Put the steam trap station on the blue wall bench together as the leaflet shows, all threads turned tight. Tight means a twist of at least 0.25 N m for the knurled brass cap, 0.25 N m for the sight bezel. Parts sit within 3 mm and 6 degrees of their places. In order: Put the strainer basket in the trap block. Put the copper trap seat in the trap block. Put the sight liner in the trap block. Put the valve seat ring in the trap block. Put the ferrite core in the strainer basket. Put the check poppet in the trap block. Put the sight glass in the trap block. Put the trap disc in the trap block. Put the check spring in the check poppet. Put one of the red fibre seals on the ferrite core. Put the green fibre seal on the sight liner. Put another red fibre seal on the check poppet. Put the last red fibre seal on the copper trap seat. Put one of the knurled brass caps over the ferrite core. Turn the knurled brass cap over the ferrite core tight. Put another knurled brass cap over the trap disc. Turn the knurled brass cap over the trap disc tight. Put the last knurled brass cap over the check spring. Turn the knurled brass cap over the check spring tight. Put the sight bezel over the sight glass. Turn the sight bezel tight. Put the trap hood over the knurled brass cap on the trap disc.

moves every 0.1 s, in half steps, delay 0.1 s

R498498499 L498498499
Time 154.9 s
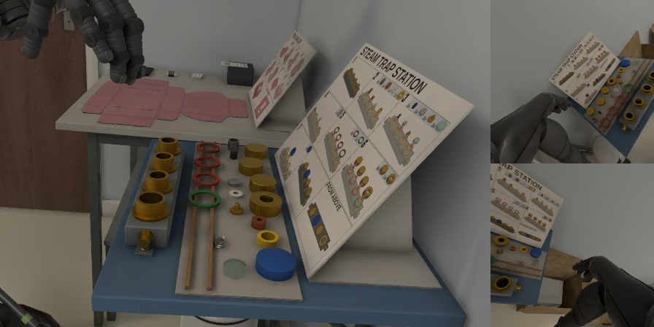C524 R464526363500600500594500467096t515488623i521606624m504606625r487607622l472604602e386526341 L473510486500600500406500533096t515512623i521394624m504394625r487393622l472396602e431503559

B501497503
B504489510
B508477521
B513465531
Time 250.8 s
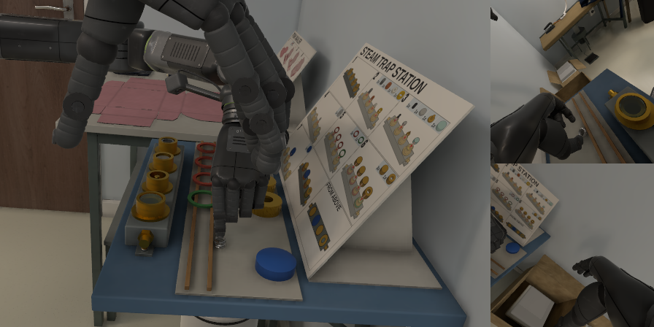C524 R491527318500600500599500511096t515488623i521606624m504606625r487607622l472604602e429530271 L503587388500600500502500600015t515474624i515432625m506457574r490460566l478461559e448543463

L499526502
L497514501
hold
hold
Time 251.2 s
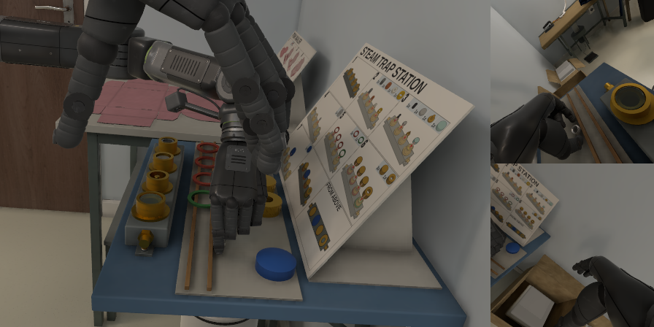C524 R491527318500600500599500511096t515488623i521606624m504606625r487607622l472604602e429530271 L503592388500600500502500600015t515474624i515432625m506457574r490460566l478461559e448545463

hold
L497498501500498500500t500498500i500502500
L497498501500494500500t500496500i500504500
L499498502500494500500t500496500i500504500
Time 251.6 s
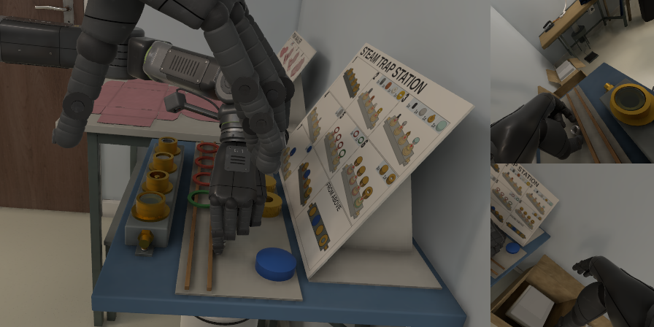C524 R491527318500600500599500511096t515488623i521606624m504606625r487607622l472604602e429530271 L503592388500600500501500600012t515472624i515433625m506457574r490460566l478461559e448545463

L499498504t500496500i500505500
Lt500497500i500505500
Lt499497500i500506500
Lt500497500i501506500
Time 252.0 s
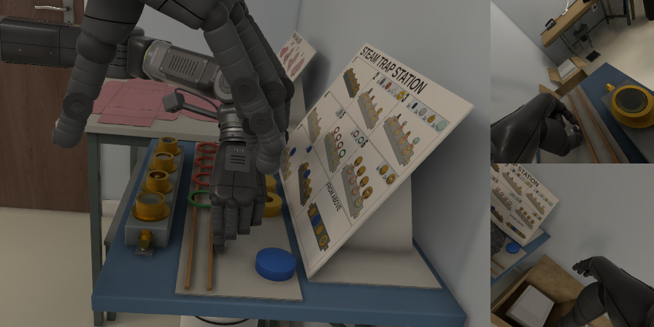C524 R491527318500600500599500511096t515488623i521606624m504606625r487607622l472604602e429530271 L503592388500600500499500600006t515468624i515438626m506457574r490460566l478461559e447545464

Lt500496500i501507499
Lt501500500i500504499
L497496503t501496499i501506498m500500499r500500499l501500499
L494478504m500500497r500500497l501500498
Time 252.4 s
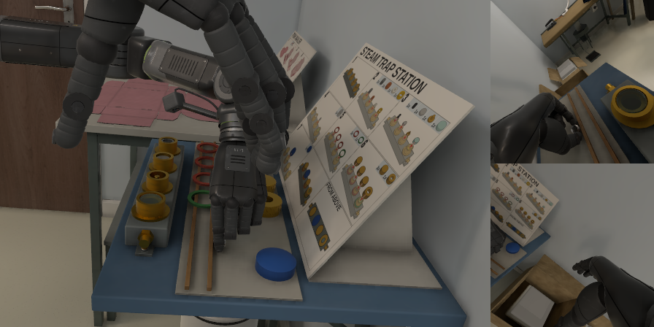C524 R491527318500600500599500511096t515488623i521606624m504606625r487607622l472604602e429530271 L503592388500600500499500600004t515468625i516441626m507457574r490460566l479461559e447545464

L491458510500496500500t500494499i501506499l501500497
L472444527501476498500t500495499m500500497r500500497
L452444545500454500500m500500497r500499498l500499498e467448596
L437452559500436500500e450436614
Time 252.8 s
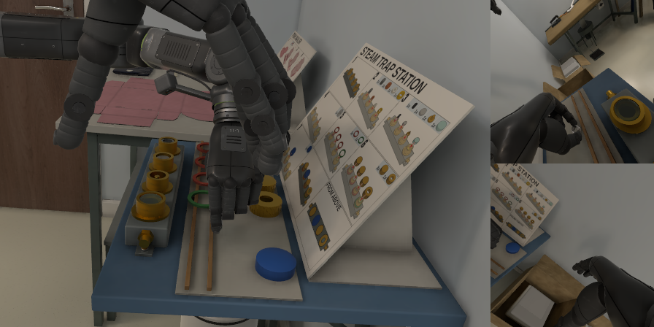C524 R492527317500600500599500511096t515488623i521606624m504606625r487607622l472604602e429530271 L498583393500600500484500599004t515468625i516441626m507457570r490460562l479461556e444538475

L432462562500430500500e441432605
L429474563497426501500e438432589
L430478561497424501500e436434574
L430486559499424502500
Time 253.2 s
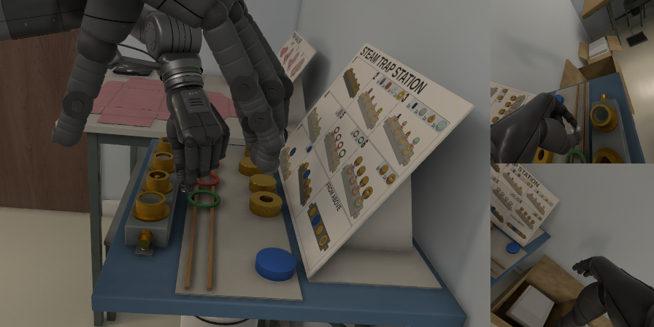C524 R491527318500600500599500511096t515488623i521606624m504606625r487607622l472604602e429530271 L485578406500600500438500579004t515468625i516441626m507457569r490459561l479460555e432524494

L436492555499428502500
L455504540499444502500
L476510522499462502500
L491508508
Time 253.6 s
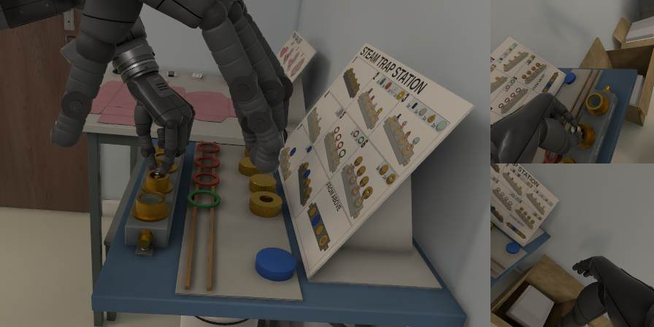C524 R491526318500600500599500511096t515488623i521606624m504606625r487607622l472604602e429530271 L476578414500600499413501549004t515468625i516441626m507457569r490459561l479460555e425519500

L497504501502494501500
hold
L497498501
hold
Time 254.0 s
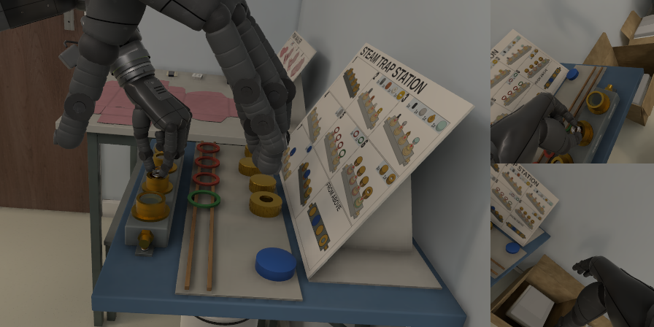C524 R491527318500600500599500511096t515488623i521606624m504606625r487607622l472604602e429530271 L476579414500600500411500546004t515468625i516441626m507457569r490459561l479460555e425519499

Li501504499
L497502501t501496499i500504499
Lt501497499i500503499m500500501
L497500501r500500501l500500501
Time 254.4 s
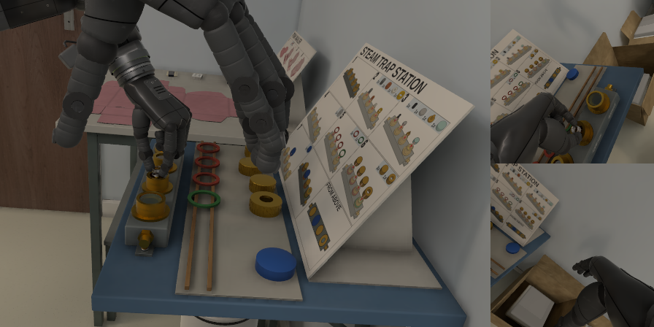C524 R491527318500600500599500511096t515488623i521606624m504606625r487607622l472604602e429530271 L476579414500600500411500546004t515468625i516441626m507457569r490459561l479460555e425520499

hold
Lm500500501l500501501
Lr500500501
Lm500500501l500500501
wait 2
L499498502500496500500t500498499i500502499
L499498502500492500500t500499500i500501500
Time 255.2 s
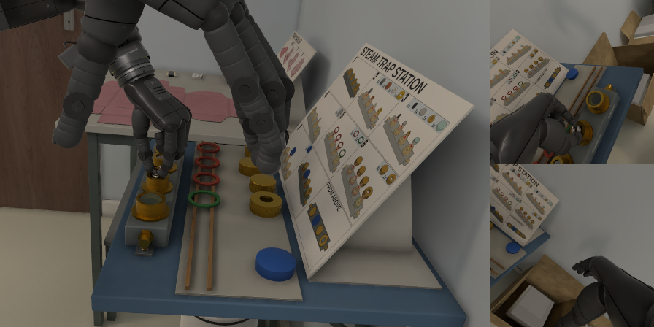C524 R491527318500600500599500511096t515488623i521606624m504606625r487607622l472604602e429530271 L476579414500600500411500546004t515468624i516441626m507457571r490459563l478460557e426519499

Lt500501500i500499500
L497496503t500501500i500498500
L500486515t500502500i500498500
L506476533500498500500t500503500i499497500
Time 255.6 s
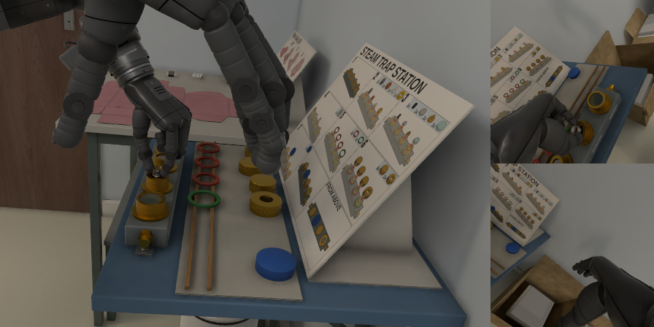C524 R491527318500600500599500511096t515488623i521606624m504606625r487607622l472604602e429530271 L476578414500600500410500543006t515469625i516439626m507457571r490459563l478460557e425519500

L518474569498486499500t500506500i499492500m500500501r500500501
L525482598498476499500t500511500i499488499m500500502r500500502l500500501
L530490617500470500500t500515500i500485499e447506546
L530496621500470500500t500517500i500484500m500500502r500500502l500500501
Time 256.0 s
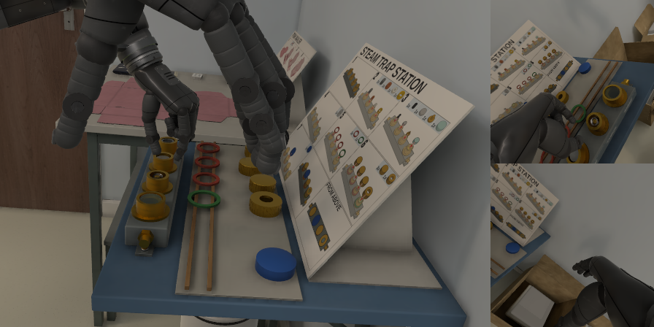C524 R491527318500600500599500511096t515488623i521606624m504606625r487607622l472604602e429530271 L480575429500600499406500533020t515478625i515430626m507457573r490459565l478460558e416520508

L531502619500468500500t500511500
L531508619500468500500t500504500i500494500
L532512615502468501500l501501501
L530518615502470501500e470514520
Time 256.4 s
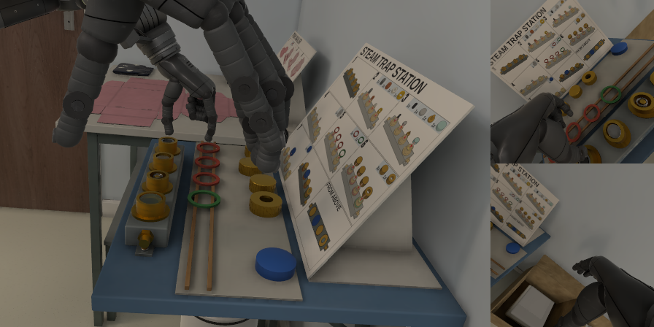C524 R491527318500600500599500511096t515488623i521606624m504606625r487607622l472604602e429530271 L487576453500600499401500512040t515491625i515416626m507457574r490459566l478460559e407524515

L528526603502472501500
L522532587501476498500
L513534557501484498500
L507530532
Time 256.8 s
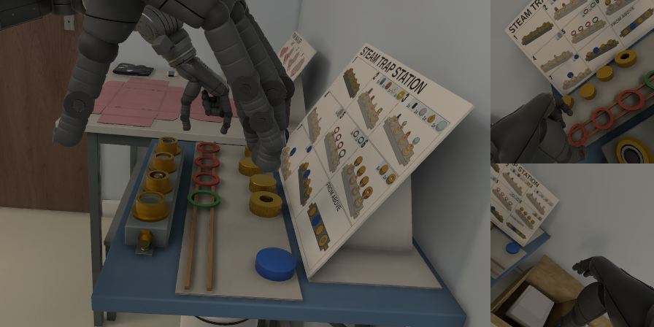C524 R491527318500600500599500511096t515488623i521606624m504606625r487607622l472604602e429530271 L492582472500600499400500494040t515491625i515416626m507457574r491459566l479461560e404528518

L503518511
hold
hold
L496496499500498500500
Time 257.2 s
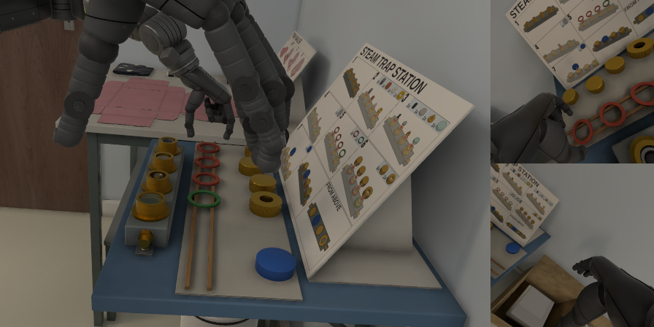C524 R491527318500600500599500511096t515488623i521606624m504606625r487607622l472604602e429530271 L493585475500600500400500492040t515491625i515416626m507457574r491459566l479461560e403529518

hold
L498498499500500500500
hold
L498500499
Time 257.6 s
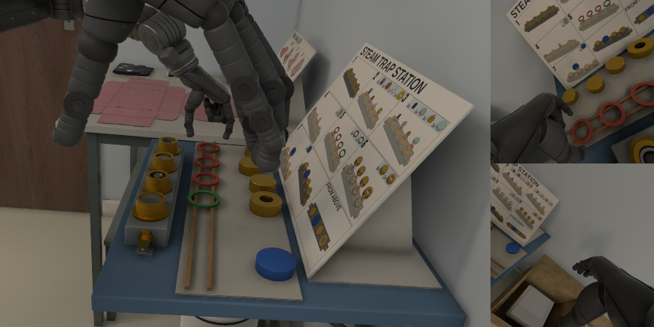C524 R491526318500600500599500511096t515488623i521606624m504606625r487607622l472604602e429530271 L493585475500600500400500492040t515491625i515416626m507457574r491459566l479461560e404529518

L500516500
L500532500
L500538500
L498528499
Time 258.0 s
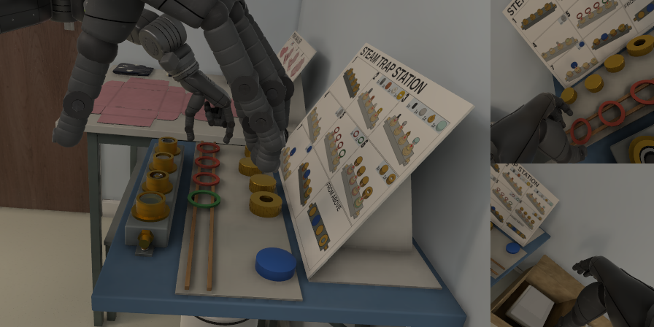C524 R491527318500600500599500511096t515488623i521606624m504606625r487607622l472604602e429530271 L493589475500600500400500492040t515491625i515416626m507457574r491459566l479461560e404531518

L498514499
hold
hold
L497498501500504500500t500498500i500502500
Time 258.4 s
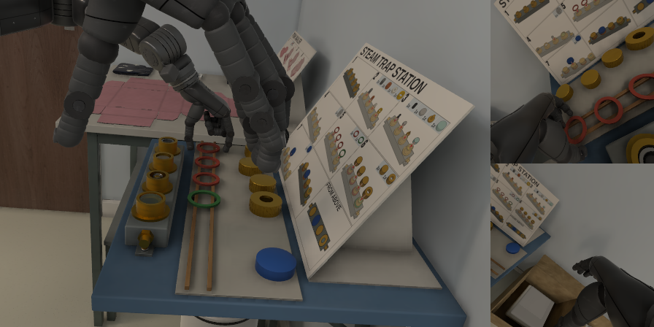C524 R491527318500600500599500511096t515488623i521606624m504606625r487607622l472604602e429530271 L493592474500600500400500492040t515491625i515416626m507457574r491459566l479461560e405532518

L497498501500506500500t500496500i500504500
L499498502500506500500i500504500
Lt500497500i500505500
L498498499t500497500i500505500
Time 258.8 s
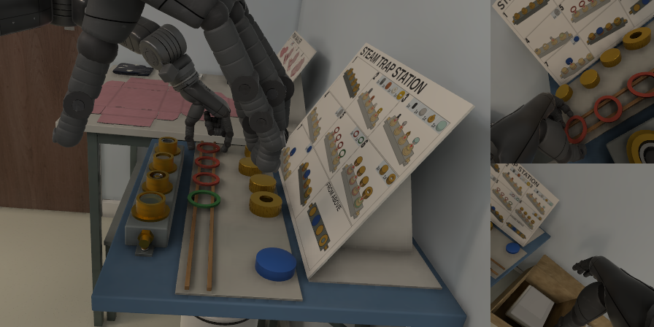C524 R491526318500600500599500511096t515488623i521606624m504606625r487607622l472604602e429530271 L493592475500600500400500495034t515487625i515419626m507457574r491459566l479461560e404532518

Lt500497500i500505500
Lt500496500i500506500
Lt500499500i500503500
Lt500495499i501506499m500500498r500500498l500500498
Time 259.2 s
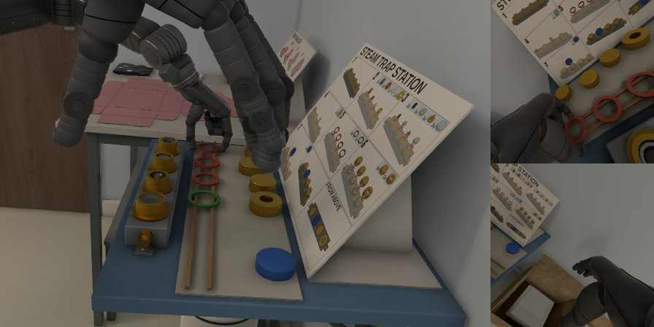C524 R491527318500600500599500511096t515488623i521606624m504606625r487607622l472604602e429530271 L493592475500600500400500496031t515486625i514423626m507457574r491459566l479461560e404532518

L498496499m500500497r500500497
L496478499500496500500t501493499i501507499m500500497l500500497e501484498
L490456491500492500500m500500497r499500497
L473436468m500500497r499500497l501499498
